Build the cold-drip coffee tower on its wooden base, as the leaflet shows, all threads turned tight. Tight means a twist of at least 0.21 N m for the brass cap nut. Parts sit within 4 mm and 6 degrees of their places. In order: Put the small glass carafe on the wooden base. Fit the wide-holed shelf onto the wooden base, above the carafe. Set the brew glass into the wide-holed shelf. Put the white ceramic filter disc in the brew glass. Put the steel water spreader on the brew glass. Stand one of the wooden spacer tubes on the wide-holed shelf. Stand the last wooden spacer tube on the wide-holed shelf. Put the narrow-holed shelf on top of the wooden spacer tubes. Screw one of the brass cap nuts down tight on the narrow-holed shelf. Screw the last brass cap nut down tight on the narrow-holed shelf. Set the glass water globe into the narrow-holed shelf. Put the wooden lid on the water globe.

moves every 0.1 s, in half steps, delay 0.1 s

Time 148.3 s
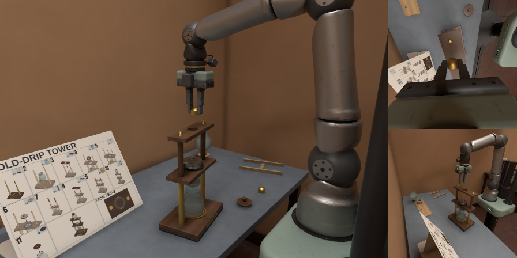C516 R495550465500600500580500440027e569474415

hold
hold
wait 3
R510502513
R521506529
R529510542
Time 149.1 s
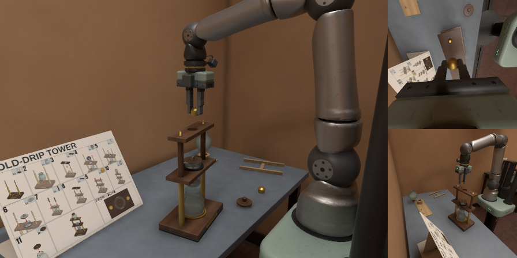C516 R496550466500600500580500440027e569474415

R531514544
R523520531
R510522515
R503520506
R502518502
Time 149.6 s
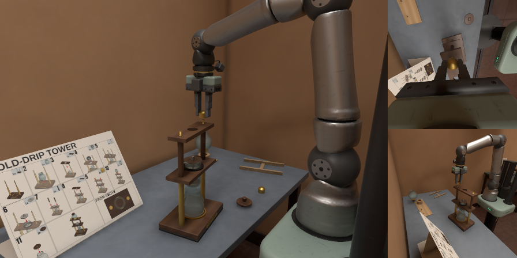C516 R502555475500600500580500440027e569474417

R500516500
R500514500
R500508500
hold
hold
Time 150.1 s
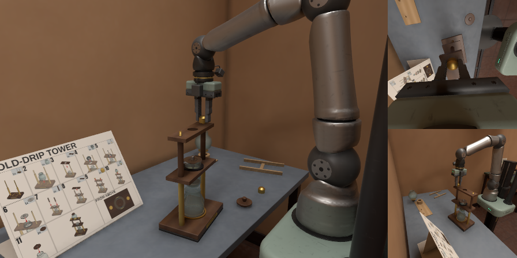C516 R502558475500600500580500440027e568475418

R500502500500528500500
R502500500500558500500
R502500500500582500500
R502500500500598500500
R502500500500606500500
